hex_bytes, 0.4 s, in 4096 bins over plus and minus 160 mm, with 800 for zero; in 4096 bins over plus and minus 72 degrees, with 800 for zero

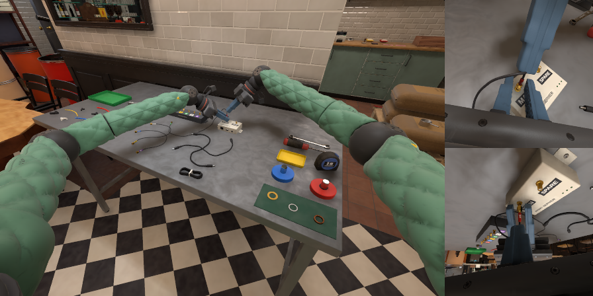R 33 376 824, -67 74 -2, 20 15 -97, 0. L 19 419 823, 80 58 12, 14 0 -99, 18. Camera 464, 0 59 81, 100 0 0

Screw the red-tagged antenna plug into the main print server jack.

8047FC80A7FF8007FFFFF80281A7F89EC800699D50
